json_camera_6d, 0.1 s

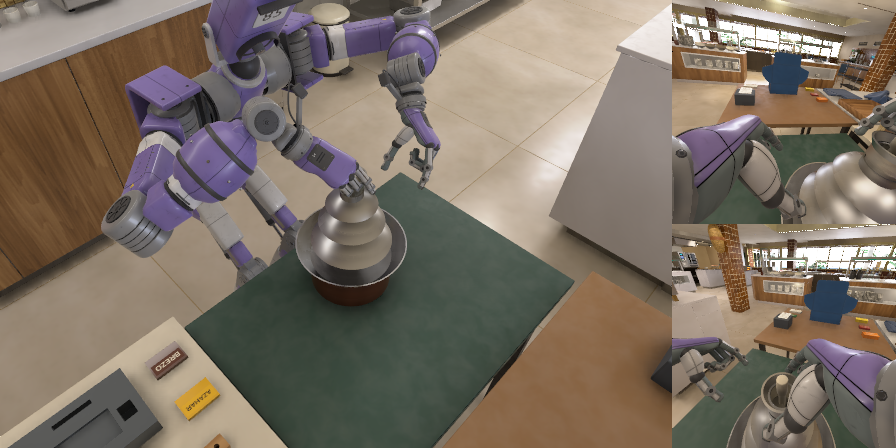R 32 -88 973, 34 27 90, 76 48 -44, 53, tips 15 0 124, 15 94 126, 6 43 74, -10 40 66. L 145 -107 1063, -40 88 24, -76 -47 44, 53, tips 15 0 125, 15 -93 126, 6 -44 74, -10 -40 66. Base. Camera 977, -1 -67 -74
{"right": {"position": [0.032, -0.088, 0.973], "rotation": [0.550, -0.834, 0.040, 0.761, 0.481, -0.437], "gripper": 0.053, "thumb": [0.015, 0.000, 0.124], "index": [0.015, 0.094, 0.126], "middle": [0.006, 0.043, 0.074], "ring": [-0.010, 0.040, 0.066]}, "left": {"position": [0.145, -0.107, 1.063], "rotation": [-0.504, 0.006, -0.864, -0.764, -0.469, 0.443], "gripper": 0.053, "thumb": [0.015, 0.000, 0.125], "index": [0.015, -0.093, 0.126], "middle": [0.006, -0.044, 0.074], "ring": [-0.010, -0.040, 0.066]}, "base": [0.000, 0.000, 0.000]}

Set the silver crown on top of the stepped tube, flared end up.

{"right": {"position": [0.030, -0.089, 0.968], "rotation": [0.550, -0.834, 0.040, 0.761, 0.481, -0.437], "gripper": 0.053, "thumb": [0.015, 0.000, 0.124], "index": [0.015, 0.094, 0.126], "middle": [0.006, 0.043, 0.074], "ring": [-0.010, 0.041, 0.066]}, "left": {"position": [0.145, -0.107, 1.063], "rotation": [-0.504, 0.006, -0.864, -0.764, -0.469, 0.443], "gripper": 0.053, "thumb": [0.015, -0.001, 0.125], "index": [0.015, -0.093, 0.125], "middle": [0.006, -0.044, 0.074], "ring": [-0.010, -0.040, 0.066]}, "base": [0.000, 0.000, 0.000]}
